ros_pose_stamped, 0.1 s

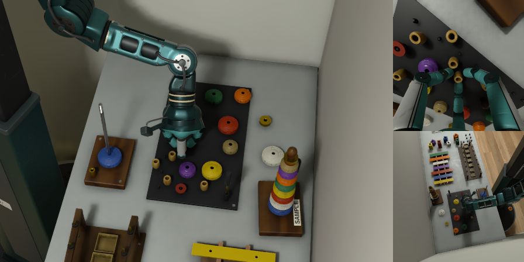R 118 -351 24, 0 0 -100, 88 47 0, 24, tips 0 -21 152, 17 10 153, -18 10 153. Base. Camera -667 -820 1332, 52 28 -81, 49 -87 1
pose: {position: {x: 0.1182, y: -0.3508, z: 0.0245}, orientation: {x: -0.514, y: -0.858, z: -0.002, w: 0.000}}
gripper: {position: 0.0241}
thumb: {thumb_x: 0.0000, thumb_y: -0.0207, thumb_z: 0.1524}
index: {index_x: 0.0174, index_y: 0.0100, index_z: 0.1530}
middle: {middle_x: -0.0175, middle_y: 0.0101, middle_z: 0.1528}
base: {forward: 0.0000, left: 0.0000, turn_left: 0.000}

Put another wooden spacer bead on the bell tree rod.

pose: {position: {x: 0.1184, y: -0.3512, z: 0.0237}, orientation: {x: -0.514, y: -0.858, z: -0.001, w: -0.001}}
gripper: {position: 0.0146}
thumb: {thumb_x: 0.0000, thumb_y: -0.0157, thumb_z: 0.1524}
index: {index_x: 0.0124, index_y: 0.0070, index_z: 0.1530}
middle: {middle_x: -0.0125, middle_y: 0.0071, middle_z: 0.1528}
base: {forward: 0.0000, left: 0.0000, turn_left: 0.001}
